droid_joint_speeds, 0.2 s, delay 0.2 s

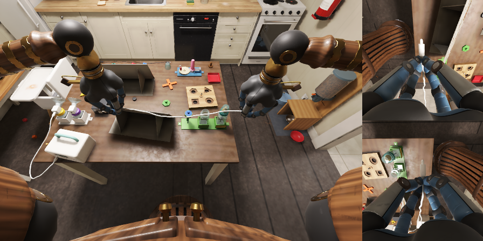R joints 69 96 -90 137 94 -85 -66, 478 -269 420, 1 1 -100, -70 71 0, 0, tips 0 -7 179, 10 1 179, 1 10 180, -9 2 181. L joints 66 88 -82 137 -86 97 116, 477 259 441, 0 0 -100, 71 70 0, 0, tips 0 7 182, 10 -2 183, -1 -10 182, -11 -1 182. Torso joints 587. Base. Head 0 57. Camera 106 1 937, 54 0 -84, 0 -100 0

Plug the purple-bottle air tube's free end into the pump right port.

[0.00, 0.00, 0.02, 0.00, 0.02, -0.01, 0.00, 1.00, 0.000, 0.000, 0.000, 0.000, 0.000, 0.000, 0.000, 0.000, 0.000, 0.000, 0.000, 0.000, 0.02, 0.00, 0.00, 0.00, 0.00, 0.00, -0.02, 1.00, 0.000, 0.000, 0.000, 0.000, 0.000, 0.000, 0.000, 0.000, 0.000, 0.000, 0.000, 0.000, 0.000, 0.000, 0.000, 0.00, 0.00, 0.00]
